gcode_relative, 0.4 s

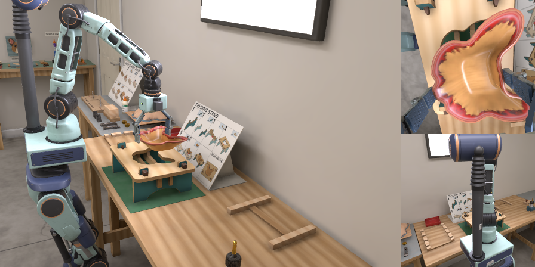R 347 -226 213, 0 -1 -100, 98 20 0, 129. Base. Camera -117 -1569 768, 42 84 -35, 90 -44 4

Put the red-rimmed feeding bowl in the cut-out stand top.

G91 G1 X-18.9 Y29.3 Z-37.6 A0.1 B-0.1 C-7.7 S119.5
